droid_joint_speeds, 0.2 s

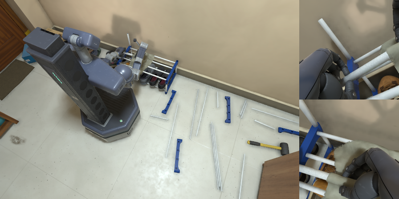R joints -20 47 9 44 14 -71 25, 592 47 256, -38 49 -78, 90 2 -43, 13, tips 16 27 125, 21 57 126, 3 52 127, -13 48 122, -28 50 109. L joints 5 4 -8 84 -8 -22 14, 583 181 243, 48 -5 -88, -88 -8 -48, 2, tips 17 -35 106, 18 -60 108, 6 -45 63, -10 -43 55, -22 -42 51. Torso joints 41. Base. Camera -406 -697 1586, 40 26 -88, 46 -89 -5

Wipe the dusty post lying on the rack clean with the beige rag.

[0.00, 0.00, 0.00, 0.00, 0.00, 0.00, 0.00, 1.00, 0.005, 0.041, -0.015, -0.003, -0.025, -0.011, 0.001, -0.012, -0.008, 0.003, -0.008, 0.000, 0.000, 0.000, 0.000, 0.00, 0.00, 0.00, 0.00, 0.00, 0.00, 0.00, 1.00, 0.000, 0.000, 0.000, 0.000, 0.000, 0.000, 0.000, 0.000, 0.000, 0.000, 0.000, 0.000, 0.000, 0.000, 0.000, 0.000, 0.000, 0.000, 0.00]
